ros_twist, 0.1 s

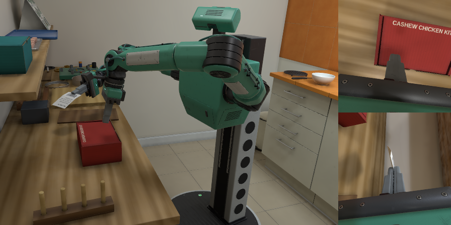R 632 -231 157, 85 47 -22, 19 12 97, 0. L 605 93 149, 23 -2 -97, -18 -98 -2, 0. Base. Camera 916 1039 538, -48 -80 -34, -86 50 4

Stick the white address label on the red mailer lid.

right_twist: {linear: {x: -0.045, y: 0.220, z: -0.017}, angular: {x: -0.06, y: 0.09, z: 1.14}}
right_gripper: {position: 0.000}
left_twist: {linear: {x: 0.040, y: -0.120, z: 0.008}, angular: {x: 0.01, y: 0.73, z: 0.08}}
left_gripper: {position: 0.000}
cmd_vel: {linear: {x: 0.000, y: 0.000}, angular: {z: 0.00}}
